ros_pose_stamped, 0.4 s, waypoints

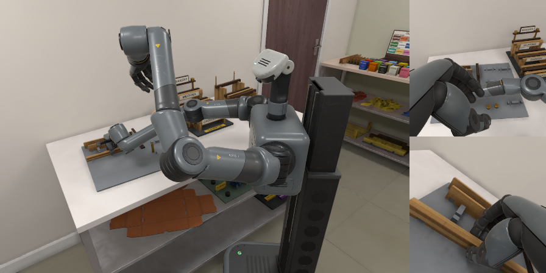R 809 -233 29, 20 -18 -96, 57 -78 26, 18, tips 17 29 124, 25 64 125, 6 64 125, -14 65 121. L 466 -4 447, -40 -34 -85, -76 64 10, 29, tips 17 -24 123, 26 -70 125, 6 -70 124, -15 -70 121. Base. Camera 217 874 728, 9 -87 -48, -100 -9 -3
right_pose: {position: {x: 0.8093, y: -0.2325, z: 0.0294}, orientation: {x: 0.940, y: 0.312, z: 0.067, w: 0.119}}
right_gripper: {position: 0.0182}
right_thumb: {thumb_x: 0.0172, thumb_y: 0.0294, thumb_z: 0.1238}
right_index: {index_x: 0.0251, index_y: 0.0641, index_z: 0.1249}
right_middle: {middle_x: 0.0056, middle_y: 0.0642, middle_z: 0.1246}
right_ring: {ring_x: -0.0142, ring_y: 0.0647, ring_z: 0.1211}
left_pose: {position: {x: 0.4661, y: -0.0038, z: 0.4475}, orientation: {x: 0.418, y: -0.866, z: 0.070, w: 0.265}}
left_gripper: {position: 0.0293}
left_thumb: {thumb_x: 0.0168, thumb_y: -0.0238, thumb_z: 0.1233}
left_index: {index_x: 0.0256, index_y: -0.0697, index_z: 0.1248}
left_middle: {middle_x: 0.0056, middle_y: -0.0697, middle_z: 0.1243}
left_ring: {ring_x: -0.0147, ring_y: -0.0703, ring_z: 0.1209}
base: {forward: 0.0000, left: 0.0000, turn_left: 0.000}

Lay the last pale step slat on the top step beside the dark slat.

right_pose: {position: {x: 0.8094, y: -0.2324, z: 0.0292}, orientation: {x: 0.940, y: 0.312, z: 0.067, w: 0.119}}
right_gripper: {position: 0.0000}
right_thumb: {thumb_x: 0.0176, thumb_y: 0.0397, thumb_z: 0.1214}
right_index: {index_x: 0.0248, index_y: 0.0571, index_z: 0.1234}
right_middle: {middle_x: 0.0056, middle_y: 0.0600, middle_z: 0.1247}
right_ring: {ring_x: -0.0141, ring_y: 0.0606, ring_z: 0.1212}
left_pose: {position: {x: 0.4661, y: -0.0039, z: 0.4474}, orientation: {x: 0.418, y: -0.866, z: 0.070, w: 0.265}}
left_gripper: {position: 0.0291}
left_thumb: {thumb_x: 0.0168, thumb_y: -0.0236, thumb_z: 0.1233}
left_index: {index_x: 0.0252, index_y: -0.0690, index_z: 0.1248}
left_ring: {ring_x: -0.0143, ring_y: -0.0707, ring_z: 0.1209}
